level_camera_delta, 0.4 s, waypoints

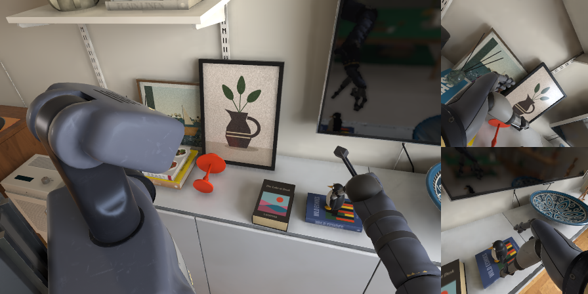R 336 630 574, -18 85 49, 92 -3 39, 96, tips 15 -9 124, 24 103 125, 7 103 125, -10 40 66, -22 39 59. L -268 498 804, 98 4 17, 17 -5 -98, 92, tips 15 7 124, 21 -100 126, 4 -101 125, -12 -101 122, -28 -101 104. Camera 799, -4 61 79, 100 7 0

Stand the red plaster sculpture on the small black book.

R473488432500500500500t500500500i500500500m500500500r500500500l500501500 L539471509476510509462t500480500i500520500m500520500r500520500l500516505
